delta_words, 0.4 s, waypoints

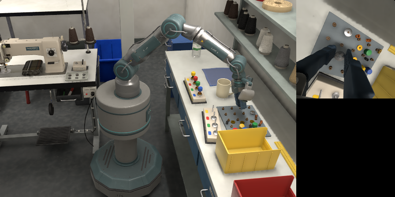R 507 955 1335, 24 97 -10, 26 -17 -95, 28. Camera 1025, 0 56 83, 100 0 0

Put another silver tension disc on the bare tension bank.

R left 102 up 34 near 3 ccw 29 close 4
